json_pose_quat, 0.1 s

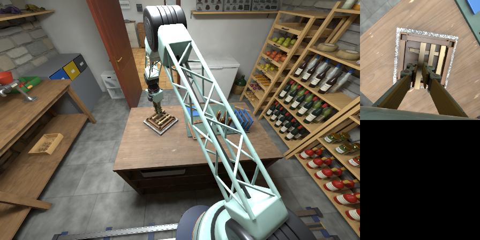R 871 335 953, 0 -2 -100, -70 -71 2, 15. Base. Head -5 47. Camera 60 205 1707, 68 -6 -73, -8 -100 0
{"arm": {"position": [0.871, 0.335, 0.953], "rotation": [0.011, 0.925, -0.380, 0.003], "gripper": 0.015}, "base": [0.000, 0.000, 0.000], "head": [-0.080, 0.816]}

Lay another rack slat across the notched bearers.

{"arm": {"position": [0.871, 0.335, 0.941], "rotation": [0.005, 0.924, -0.381, 0.002], "gripper": 0.000}, "head": [-0.082, 0.816]}
